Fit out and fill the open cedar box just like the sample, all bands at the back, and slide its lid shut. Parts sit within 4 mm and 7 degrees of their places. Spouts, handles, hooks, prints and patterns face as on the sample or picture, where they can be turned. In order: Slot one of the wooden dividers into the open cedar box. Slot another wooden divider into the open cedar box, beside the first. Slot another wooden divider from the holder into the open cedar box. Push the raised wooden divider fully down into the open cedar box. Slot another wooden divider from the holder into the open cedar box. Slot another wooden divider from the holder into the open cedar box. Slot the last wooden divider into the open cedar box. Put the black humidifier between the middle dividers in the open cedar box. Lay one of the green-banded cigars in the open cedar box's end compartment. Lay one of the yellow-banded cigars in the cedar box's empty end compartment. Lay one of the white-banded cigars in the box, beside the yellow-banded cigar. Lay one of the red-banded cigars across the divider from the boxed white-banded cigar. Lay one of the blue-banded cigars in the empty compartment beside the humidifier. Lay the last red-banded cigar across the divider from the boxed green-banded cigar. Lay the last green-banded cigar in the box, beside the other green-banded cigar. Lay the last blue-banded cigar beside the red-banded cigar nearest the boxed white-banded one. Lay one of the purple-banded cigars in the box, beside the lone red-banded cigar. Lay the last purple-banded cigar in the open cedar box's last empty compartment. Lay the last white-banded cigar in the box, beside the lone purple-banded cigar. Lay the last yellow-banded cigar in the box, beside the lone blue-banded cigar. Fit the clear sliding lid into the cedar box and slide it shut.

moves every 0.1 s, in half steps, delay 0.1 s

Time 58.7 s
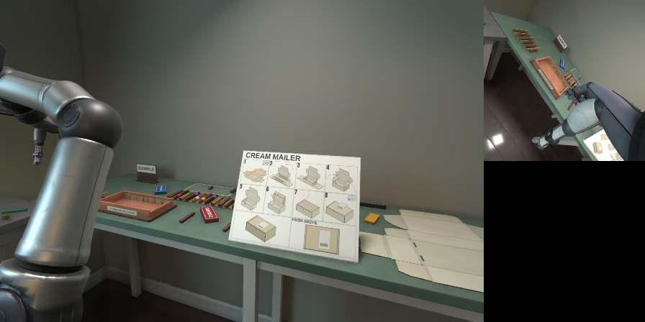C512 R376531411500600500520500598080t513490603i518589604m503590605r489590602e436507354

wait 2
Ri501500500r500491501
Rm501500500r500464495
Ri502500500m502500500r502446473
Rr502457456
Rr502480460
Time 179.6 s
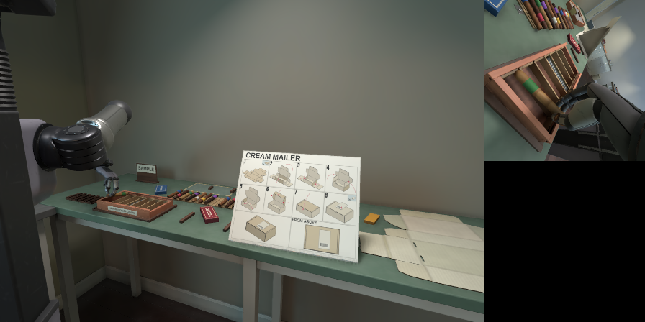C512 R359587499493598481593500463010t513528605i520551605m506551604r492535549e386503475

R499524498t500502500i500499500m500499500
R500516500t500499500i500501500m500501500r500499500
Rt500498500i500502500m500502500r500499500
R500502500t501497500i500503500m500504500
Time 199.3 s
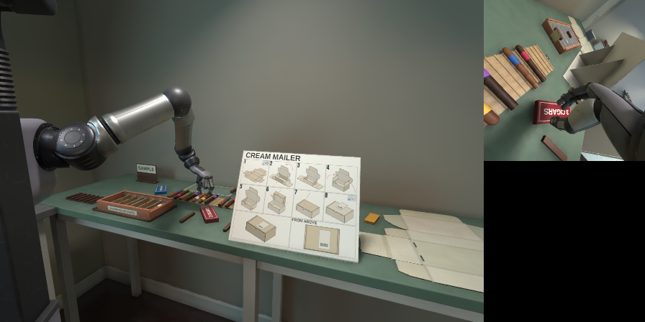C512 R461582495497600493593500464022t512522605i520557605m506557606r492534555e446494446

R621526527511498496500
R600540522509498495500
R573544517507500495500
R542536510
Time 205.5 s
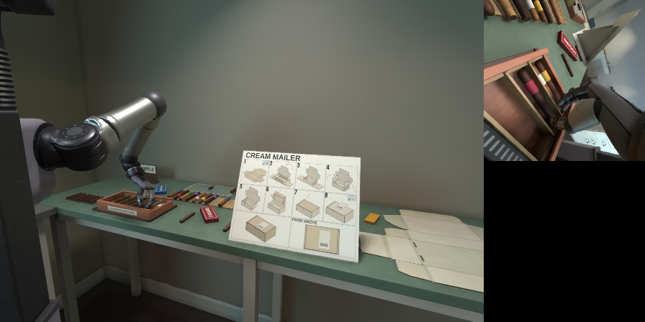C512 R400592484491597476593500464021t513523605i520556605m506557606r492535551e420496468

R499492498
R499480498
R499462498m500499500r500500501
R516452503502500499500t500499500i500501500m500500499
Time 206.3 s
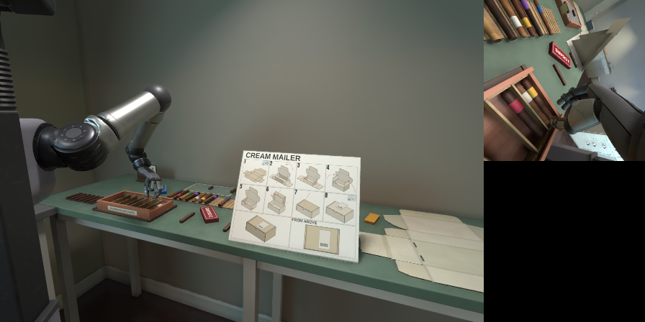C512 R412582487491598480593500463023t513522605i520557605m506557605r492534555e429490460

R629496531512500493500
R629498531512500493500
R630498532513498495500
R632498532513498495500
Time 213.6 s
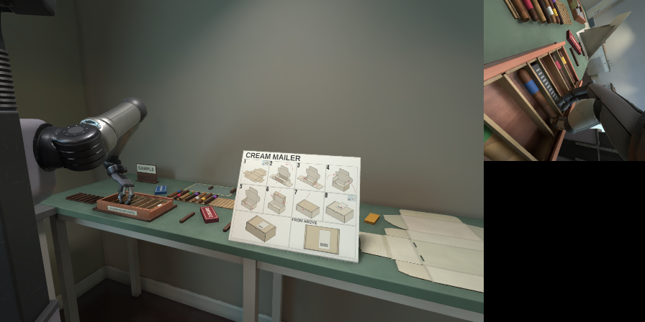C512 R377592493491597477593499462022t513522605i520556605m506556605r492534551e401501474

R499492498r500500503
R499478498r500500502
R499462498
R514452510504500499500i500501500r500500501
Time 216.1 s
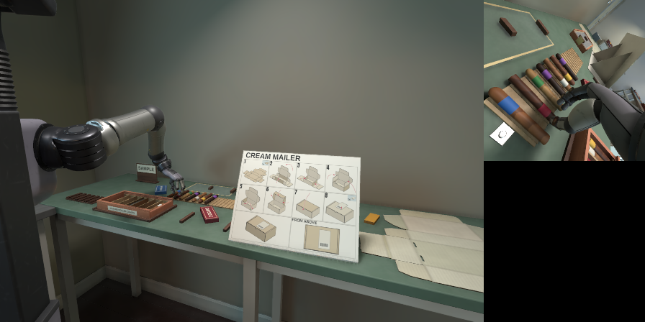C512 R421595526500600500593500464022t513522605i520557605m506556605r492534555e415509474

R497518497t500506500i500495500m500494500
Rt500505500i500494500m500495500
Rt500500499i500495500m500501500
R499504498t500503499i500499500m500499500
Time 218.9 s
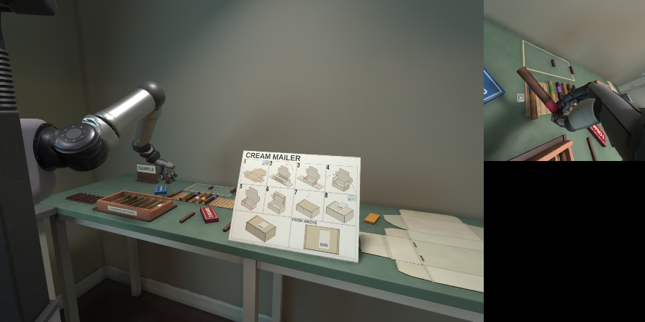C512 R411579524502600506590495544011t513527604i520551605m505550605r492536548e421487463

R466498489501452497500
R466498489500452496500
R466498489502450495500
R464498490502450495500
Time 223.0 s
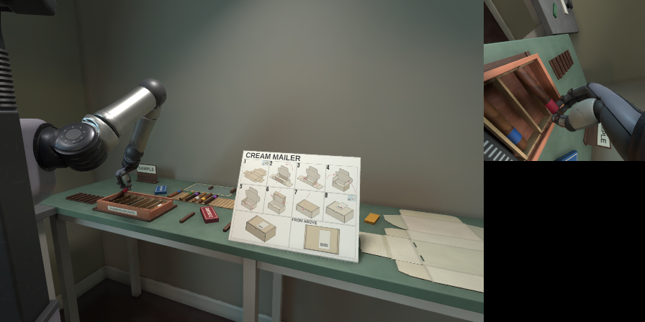C512 R370585514510596526407500536011t512527605i520551605m505550605r492536548e423487462

R496524500t501506499i500498500
R494514500t500502500i500499500m500499500
R494508500t500499500i500501500m500501500
R496504500t500498500i500502500m500502500
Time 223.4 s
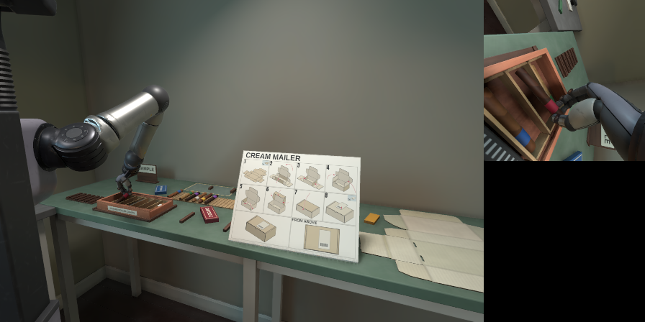C512 R370590514511595528407500536012t512526605i520551605m505550605r492536548e424492464

Rt500497500i500504500m500504500
Rt500496500i500504500m500504500
Rt500497500m500504500r500499502
Rr500499504
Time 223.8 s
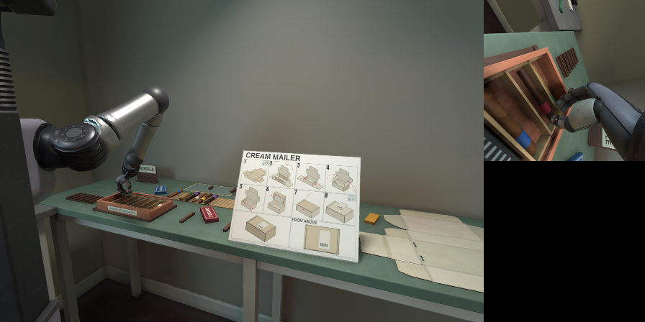C512 R369591514511595528407500536020t512522605i520555605m505555605r492536548e424492464

Rt501500500i500501500r500499505
R497496499r500499505
R497492499
R499478498r500500502
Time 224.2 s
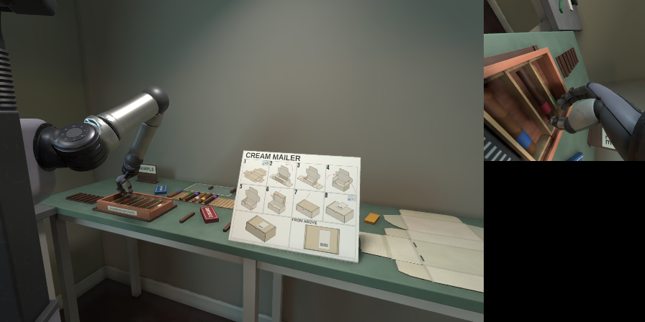C512 R369591514511595528407500536022t512522605i520556605m505556605r492534553e424492464

R499462498
R518452502498500501500i500501500
R546454508493500503500
R582466514487500505500
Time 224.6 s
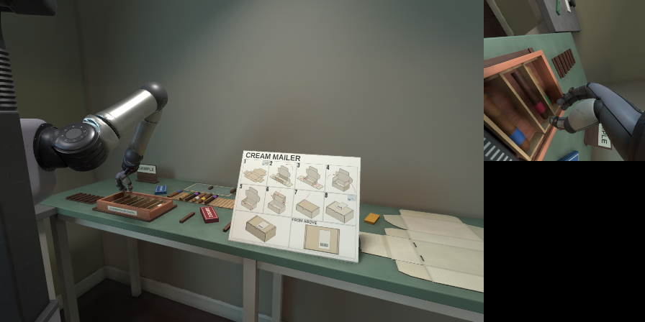C512 R370586514511595528407500536022t513522605i520556605m505556605r492534555e423488462

R610480520483500506500e556506466
R629492524479500508500e555518471
R636496526478500508500
R636498526478500508500
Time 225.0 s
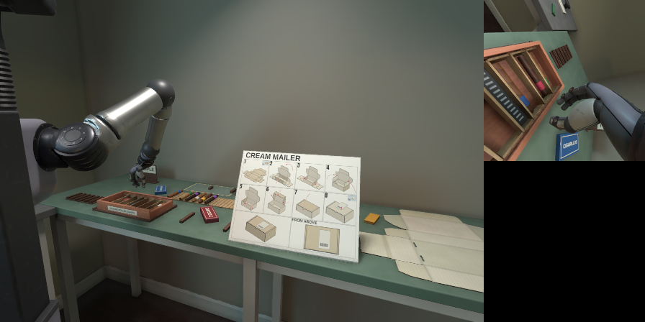C512 R389582518506598518407500536022t513522605i520557605m505556605r492534555e434489455

R638500525478500508500
R633510523479500508500
R623526520482500504500
R600540516488500502500
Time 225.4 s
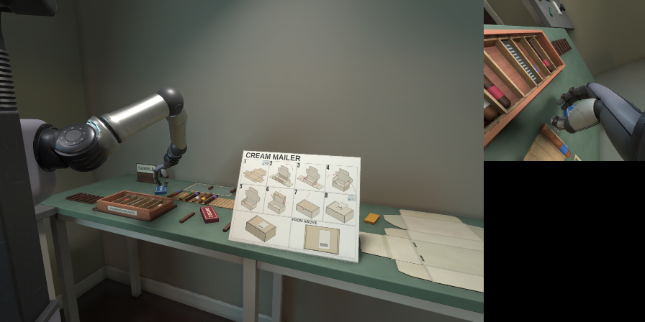C512 R409582522502600506407499536022t513522605i520557605m505556605r492534555e439494454

R571544512492500501500
R543536507
hold
R506508500500500500500
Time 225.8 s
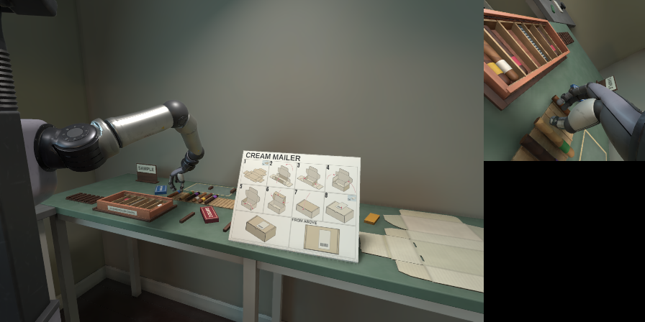C512 R424589524500600500407500536022t513522605i520557605m505556605r492534555e441504457

hold
hold
hold
R511510494
R520522490
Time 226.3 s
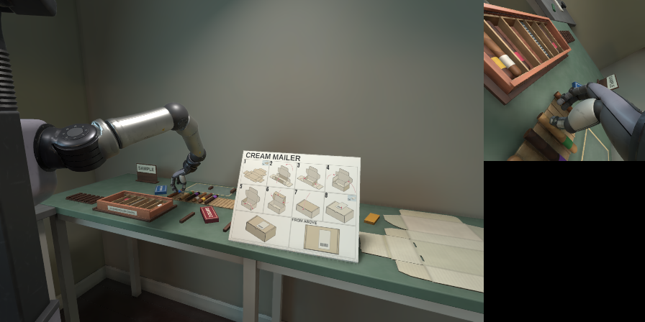C512 R425591524500600500407500536022t513522605i520557605m505556605r492534555e441505458

R520534490
R512538493t500506500i500496500m500495500
R505530496500498500500t500507500i500495500
R499518498t500507500i500495500m500495500
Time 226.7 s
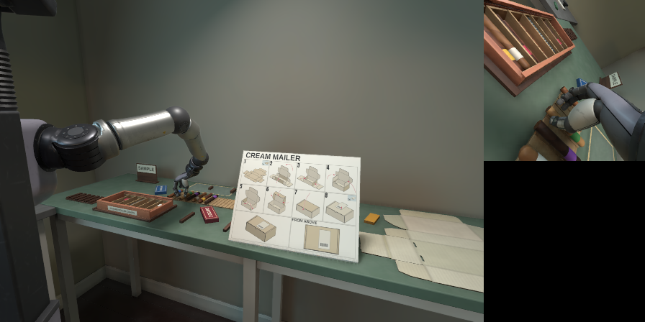C512 R428595523500600500407500536020t513523605i520556605m505556605r492534555e442508458

Rt500507500i500495500m500494500
Rt500501499i500495500m500499500
R499504498t500506498i499499499m500498499
Rt501511496i499498499m500497498r500500498
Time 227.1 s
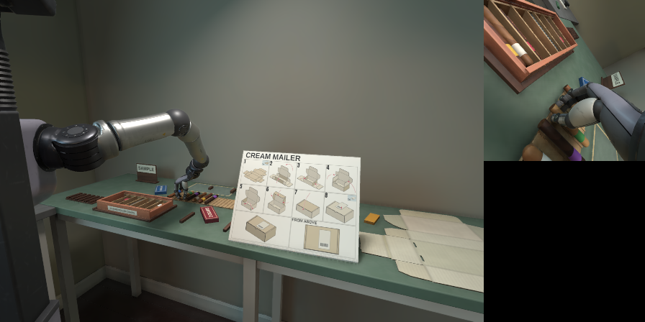C512 R428597523500600500406500535012t513526606i521551606m505551606r492534555e442510459

hold
Rr500500498
R499500498t500508498i499496499r500500498
R499498498
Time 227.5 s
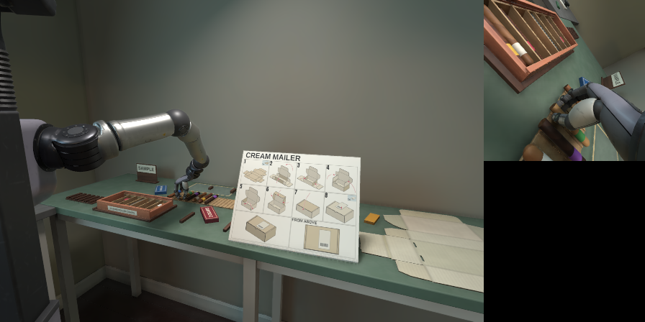C512 R428597523500600500406500535011t513528605i520552606m506552605r492534553e442510459

R499486498r500500498
R499466498
R495434498t501508498r500500498
R492402496
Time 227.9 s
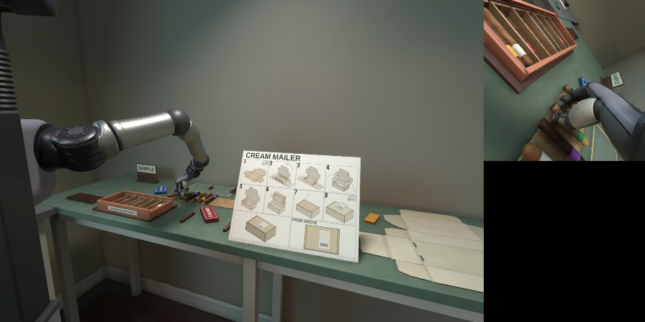C512 R428596523500600500406500535011t512528605i520552606m506552605r492534551e442509458

R469398490498500501500e493428477
R430420479491500504500m499495498r500501499
R394452469485500506500
R371476465483500506500
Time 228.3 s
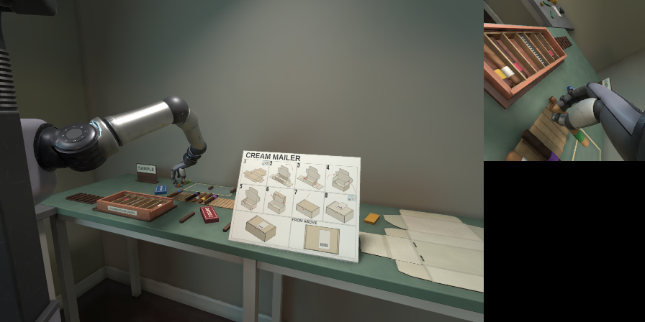C512 R421580521499600498406500535011t513528605i520552606m505552605r492535549e440496454

R364488463483502506500
R362492462481500507500
R361494460481500507500
R361494460481500507500
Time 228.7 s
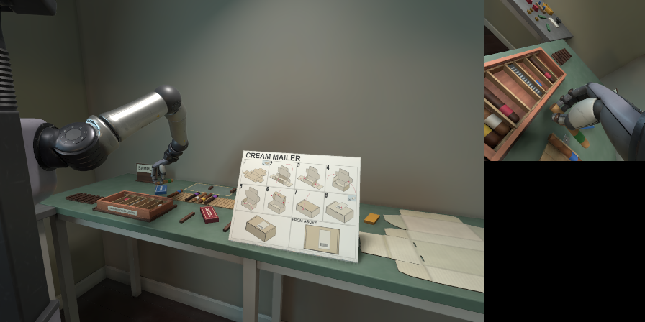C512 R399578515495599487406500535011t513528605i519552606m505552605r492535549e433490457

R361494460481500507500
R361494460481500507500
R364496462483500506500
R369500464483500506500e438496528
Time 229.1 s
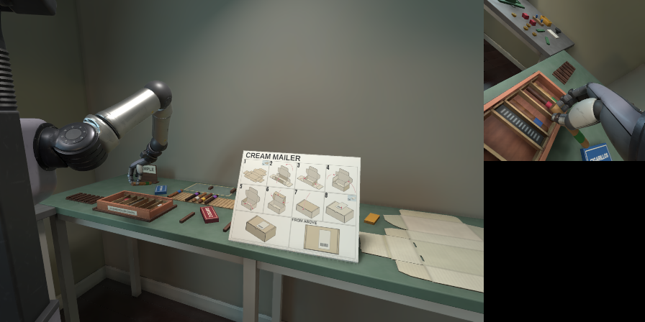C512 R378577509492597478406500535011t513528605i519552606m505552605r492535549e426488460

R385504468487500505500e443500526
R409508474491502505500e455506521
R439510480495500504500
hold
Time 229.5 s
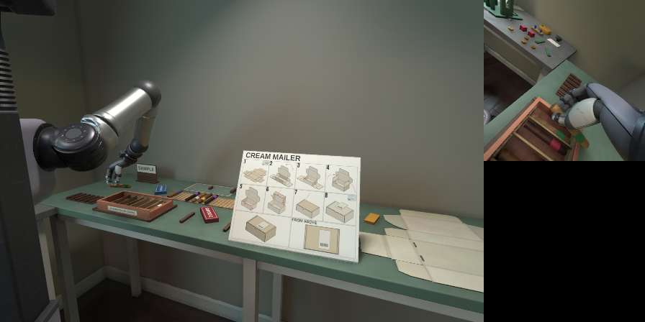C512 R357578503489595469407500535011t513528605i519552606m505552605r492535549e415488465

R487502494
hold
hold
R498512501500498500500
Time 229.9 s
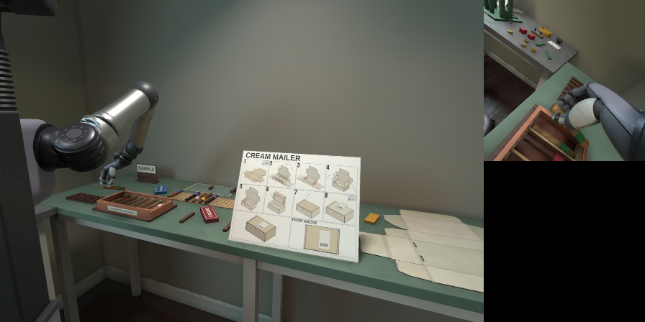C512 R355578502488594469406500535011t513528605i519552606m505552605r492535549e414488466

R498526501501496502500
R500536500
R500540500
R499538498t500508498m500496499r499501499
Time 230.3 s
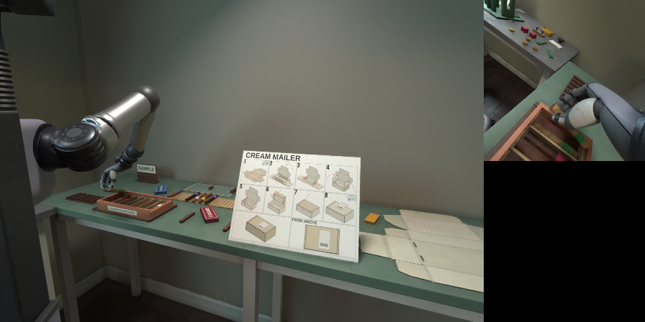C512 R355584502488594469406499534011t513528605i519552606m505552605r492535549e415492468

R497534497500500500500t500506498i500497499m500497499
R497524497t500502500i500499500m500499500r500499500
R498516501t500499500i500501500m500501500r501499501
Rt500498500i500502500m500502500
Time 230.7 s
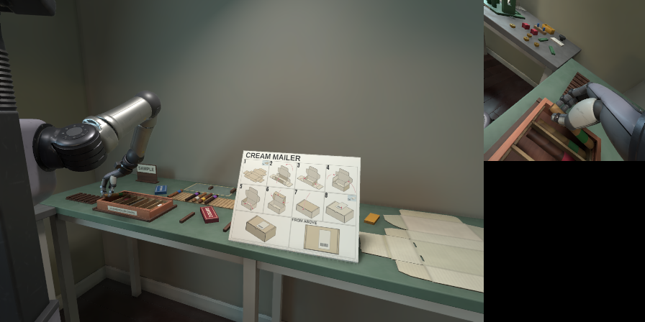C512 R354588502488594468406499533012t513527605i520553606m505552605r491535549e415495469

Rt499497500i500504500m500504500
Rt499496500i500505500m500505501
Rt499496500i500502500m500506501r500499503
Rm500507501r500499504
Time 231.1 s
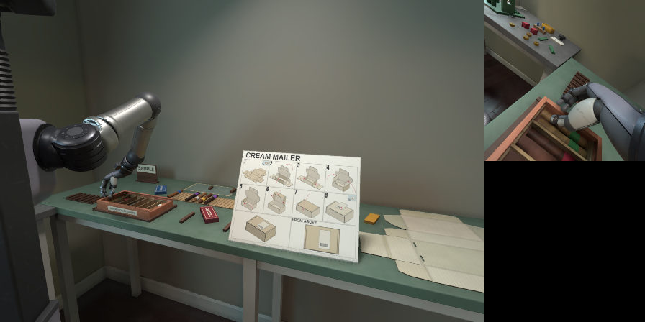C512 R354589502487594469406499533019t513524605i520557606m505554605r492535549e415496470

Rt500499499m500507501r499499505
R499498498m500506501
R499494498m500505501
R499482498r500500501
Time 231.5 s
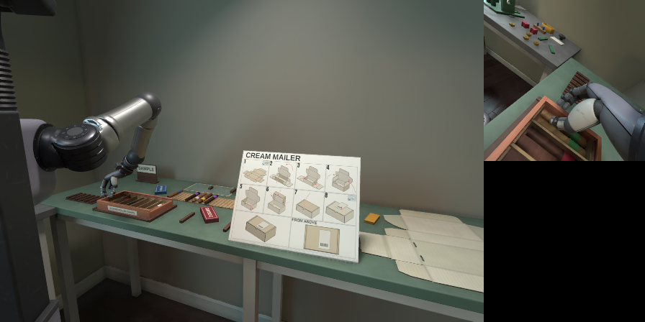C512 R355588502488594469406499534023t513522604i520557606m505560605r491534555e415496470

R500466500m500500501
R513460506502500499500m500497500
R536466516507500497500m500496500
R564478529511500494500
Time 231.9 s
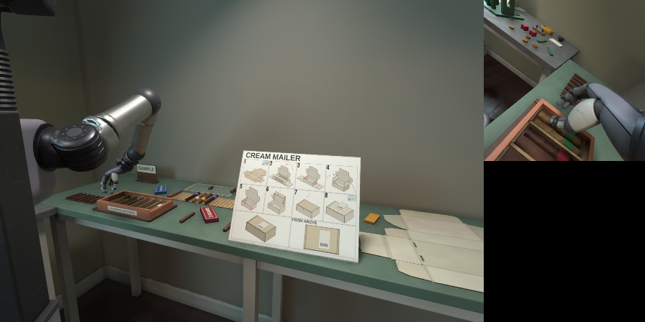C512 R356584503488594469406499534023t513522604i520557606m505559606r491534555e415493468

R588488542516502492500
R602494549518502491500
R610496553521502492500
R612498554521500492500
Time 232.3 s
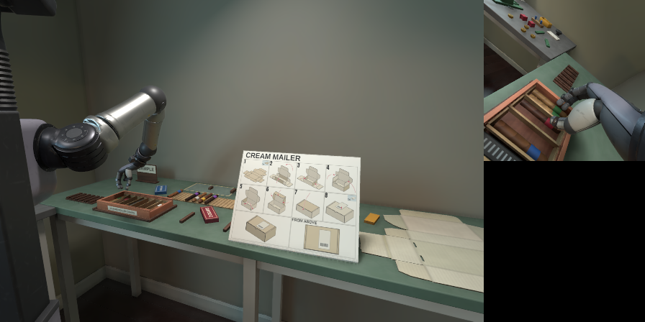C512 R371582511491597478406499534022t513522604i520556606m505557605r491534555e421491465

R614498553521500492500
R614500553522502490500e534512487
R611500552524502489500
R604512550522502490500
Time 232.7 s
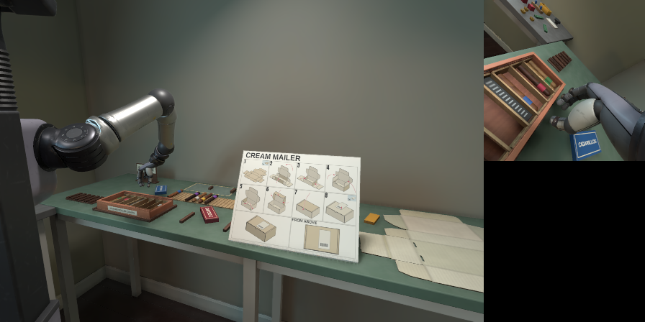C512 R390582520496599490406499535022t513522604i520556606m505557605r491534555e428494462

R596528545516502492500
R579540539
R556542528506500498500
R532534518504500499500
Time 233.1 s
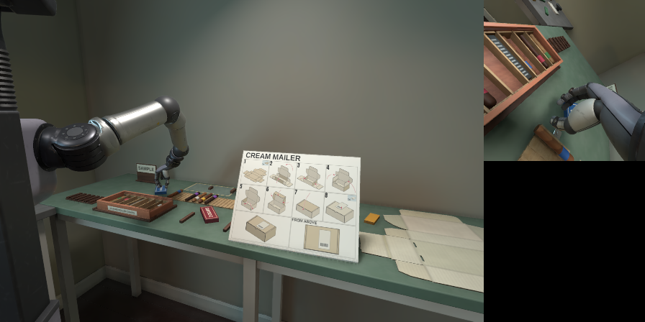C512 R406587528500600499407500536022t513522604i520556606m505557605r491534555e433500462

R515520505
R504506500
hold
hold
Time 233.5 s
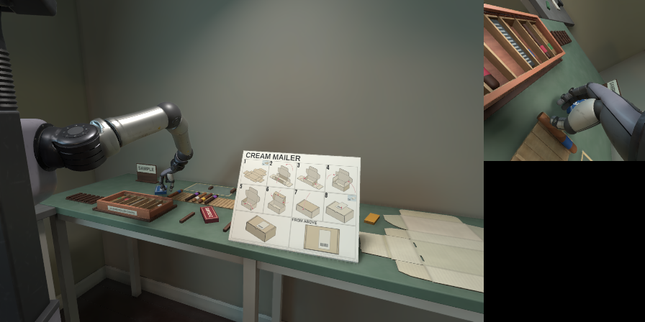C512 R409590530500600500407500536022t513522604i520556606m505557605r491534555e433504464

R511510494
R520524490
R520536490
R512538493t500503501i500494500m500495500
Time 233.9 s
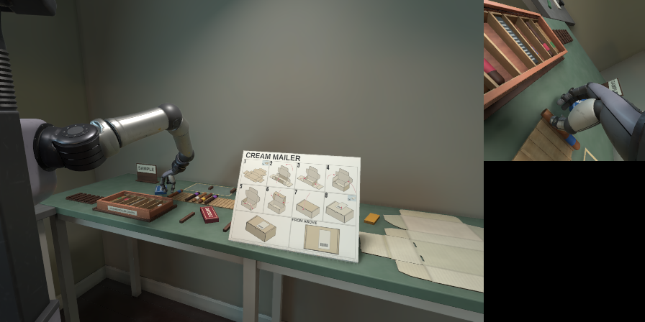C512 R411593529500600500407500536022t513522604i520556606m505557605r491534555e434505464

R505530496t500504501
R499518498t500505500i500493500m500494500
Rt500507500i500495500m500494500
Rt500503499i500499499m500494499
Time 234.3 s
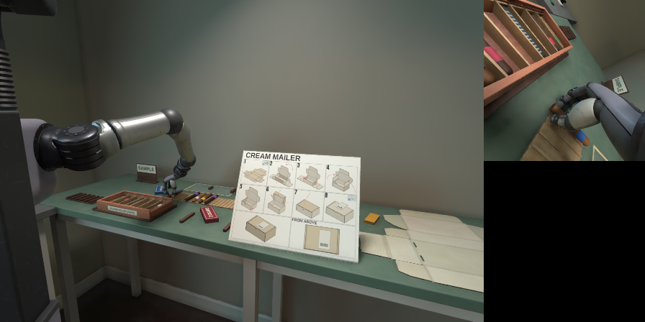C512 R412598529500600500407500536013t513525605i520551606m505552606r491534555e435509464

Rt500505499i500497499m500498499
R501502497t501509497i499495498m500497498r500501498
Rr500500497
hold
Rm500496498r500500498
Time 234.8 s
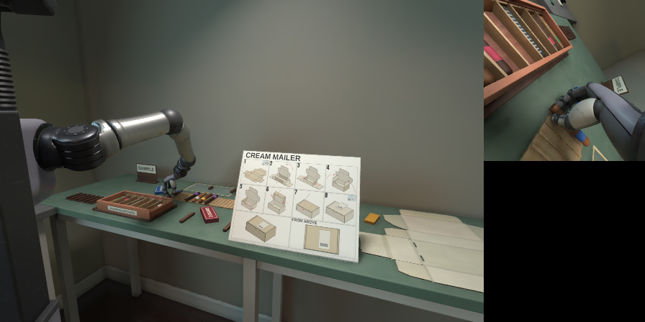C512 R412598529500600500407500536012t513527605i520550606m505552606r491534553e435509464

R501496497
R501486497r500500498
R499468498
R499440496r500500498
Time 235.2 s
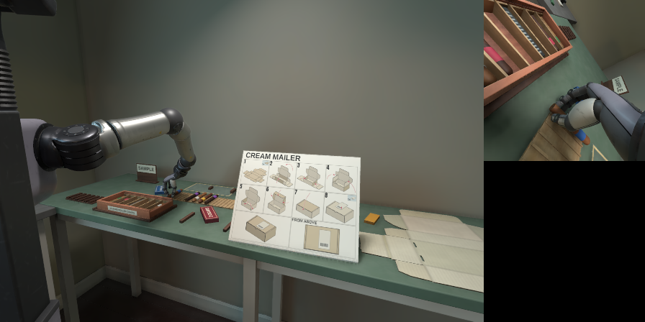C512 R413596529500600500407500536012t513527605i520550606m505551605r491534551e435508464

R496410495
R490404478498500501500
R477420445493500503500r500501499
R467448412487500505500
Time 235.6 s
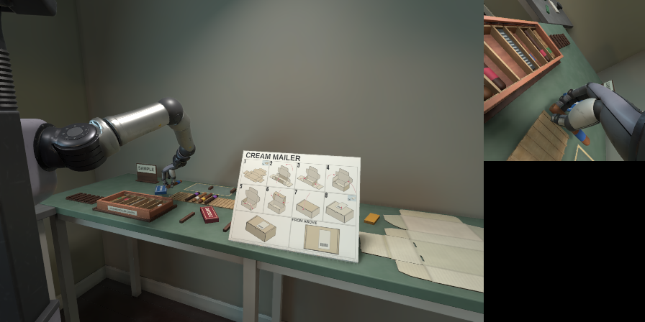C512 R411582526499600499407500536012t513527605i520550606m505551605r491534549e437498459

R458472390483500506500e518440446
R455488380481500507500
R454496376481500507500
R454500378481500507500
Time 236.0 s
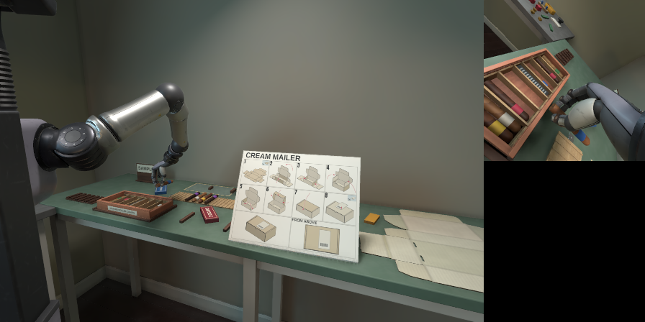C512 R404579506496599489407500536012t513527605i520550606m505551605r491535549e440489449

R456504382481500507500
R459508398485500506500
R468512420
R478512448494498502500
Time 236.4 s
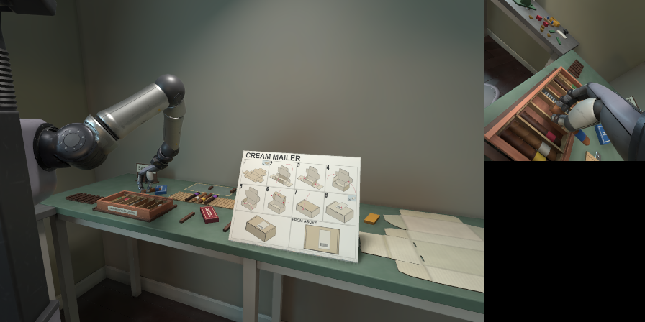C512 R398580490492598481407500536012t513527605i520550606m505551605r491535549e442485444

R488508473
R494502489
hold
hold
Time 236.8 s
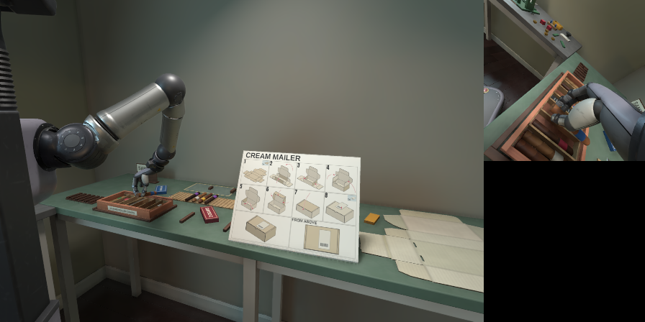C512 R396581485492598480406500535012t513527605i520550606m505551605r491535549e443485442

R500512500497502499500
R500526500497504499500
R500538500
R500540500498502501500
R500538500
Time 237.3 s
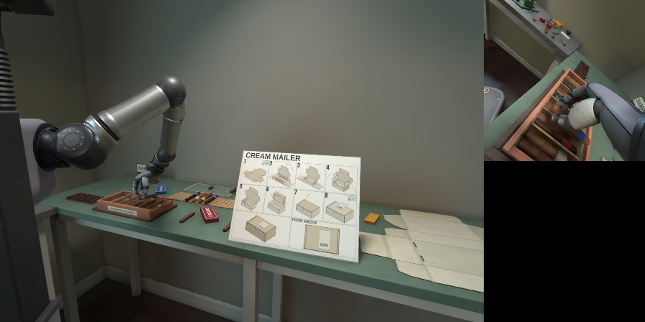C512 R396585485492597478407500537012t513527605i520550606m505551605r491535549e443488445

R497534499t501506499i499496499m500497499
R497526499t500502500i500499500m500499500
R497516499t500499500i500501500m500501500
Rt500498500i500502500m500502500
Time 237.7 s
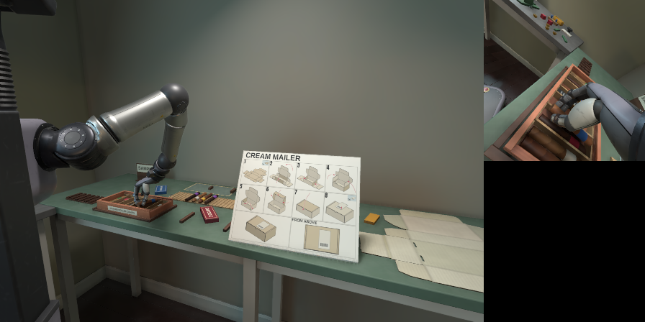C512 R396591485491597478407500537012t513526605i520551606m506551605r491535549e444492447

Rt500497500i500503500m500504500
Rt500496499i500505499m500505500
R498500501i500504500m500506501
Rt500498500
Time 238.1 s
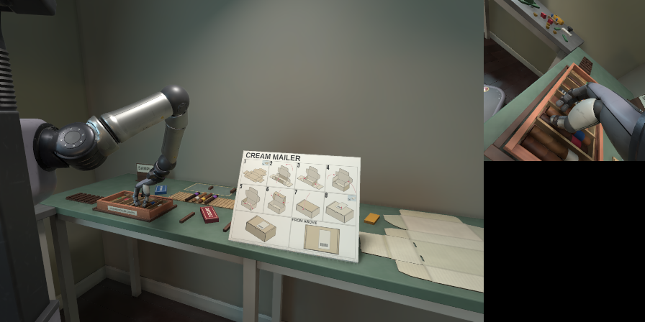C512 R397591485491597478407500537018t513523605i520554606m506553604r491535549e444492447

Rm500505501
Ri500501500m500501500r500499502
Rt500501500m500499500r500499504
R499496498r500499505
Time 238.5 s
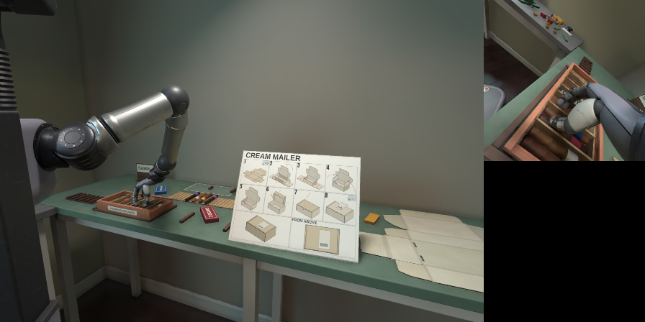C512 R396592485491597478407500537024t513521605i520557606m506558605r491534550e444492447

R499490498i500499500r500500504
R497478499r500500503
R498462501i500500499
R511454513504500499500
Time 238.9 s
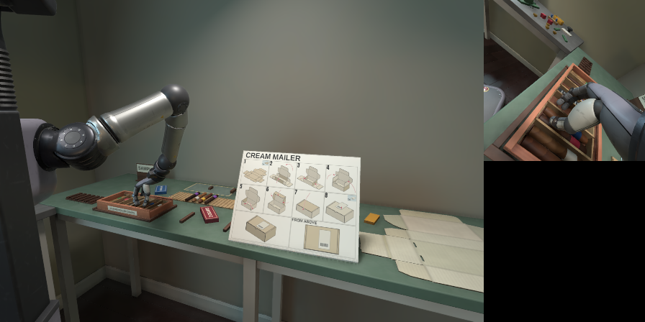C512 R397590485491597478407500537023t513521605i520556606m506557606r491534554e444491447

R534450532507500497500i500501500
R557462555511498496500
R574478572515498494500
R585490583517498494500e503520514
